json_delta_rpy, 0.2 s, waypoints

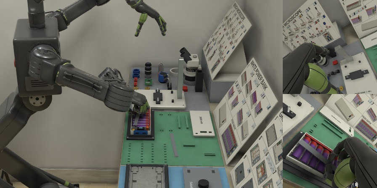R 408 -119 819, 9 2 -100, 98 -19 9, 2, tips 18 34 106, 18 57 109, 6 45 64, -10 42 58, -22 41 52. L 490 68 1116, 0 0 -100, -100 0 0, 96, tips 15 12 123, 21 -106 124, 4 -106 125, -13 -107 122, -28 -104 102. Base. Camera 112 -1842 1743, 16 89 -43, 98 -17 1

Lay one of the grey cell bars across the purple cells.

{"right": {"position": {"x": 0.5, "y": -0.6, "z": -2.9}, "rotation": {"roll": -2.2, "pitch": -3.6, "yaw": 3.1}, "grip": 0.01, "thumb": {"thumb_x": 0.2, "thumb_y": 3.1, "thumb_z": -1.6}, "index": {"index_x": 0.9, "index_y": -5.1, "index_z": -3.5}, "middle": {"middle_x": 0.0, "middle_y": 0.0, "middle_z": -0.1}, "ring": {"ring_x": 0.7, "ring_y": -0.6, "ring_z": 0.6}, "little": {"little_x": 0.5, "little_y": -0.4, "little_z": -0.1}}, "left": {"position": {"x": 0.2, "y": 0.3, "z": 0.0}, "rotation": {"roll": 0.0, "pitch": -0.1, "yaw": 0.0}}, "base": {"forward": -0.1, "left": -0.2, "turn_left": 0.0}}
